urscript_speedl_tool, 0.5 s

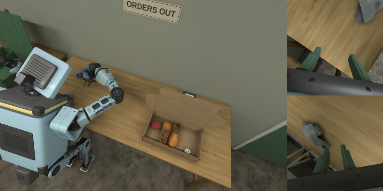R -443 937 804, -50 85 -19, 81 53 24, 26. L -904 878 852, 42 89 16, 0 17 -98, 66. Base. Camera 1071, 5 79 61, 100 -6 0

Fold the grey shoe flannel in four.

speedl(in_tool([0.101, -0.104, 0.140, 0.23, -0.36, -0.51]), a=5) # right
rq_move(194) # right
speedl(in_tool([0.000, 0.000, 0.000, 0.00, 0.00, 0.00]), a=5) # left
rq_move(101) # left
set_base([0.000, 0.000, 0.000])
